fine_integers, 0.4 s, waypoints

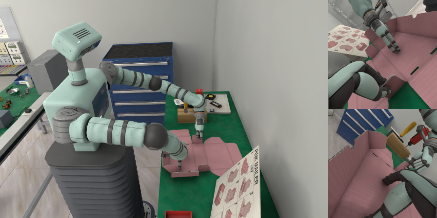R 433 19 843, 2 2 -100, 26 97 3, 81, tips 13 -8 102, 17 89 104, 4 90 105. L 525 171 879, 0 0 -100, -9 100 0, 0, tips 13 -30 104, 18 -40 105, 3 -41 104. Base. Camera 444 -852 1745, -9 83 -55, 100 6 -6
43334,1878,84308,4077,30993,419,8060,1316,-817,10220,1745,8856,10412,354,8981,10540,52546,17088,87866,-1343,31366,12,0,1310,-3047,10427,1824,-4043,10498,273,-4133,10443,0,0,0

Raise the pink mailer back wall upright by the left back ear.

43251,1843,83258,4119,31120,-19,8060,1350,-592,10269,1746,8876,10405,249,9073,10700,50824,16960,88849,-1331,30781,88,40,1509,-4951,9628,1577,-2685,9914,343,-3703,10222,2,8,2
